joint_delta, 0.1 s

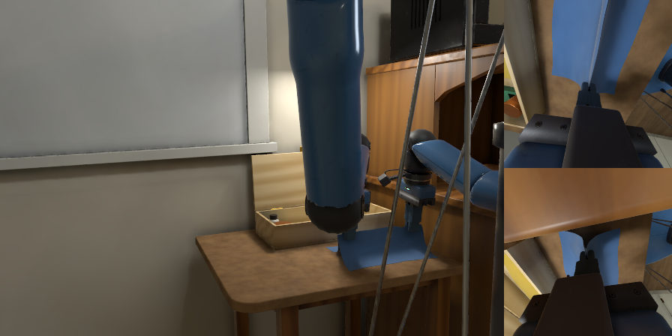R joints 1 -4 115 0 -105 91, 425 -220 786, 11 0 -99, -99 4 -11, 2. L joints -37 10 99 -4 -104 -56, 432 -35 787, 11 0 -99, -99 3 -11, 2. Torso joints 628. Base. Camera -437 484 1107, 95 -29 -14, -30 -95 -3

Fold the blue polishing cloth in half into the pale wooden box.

R498493575495495500500 L486496571458483497499 B500500500
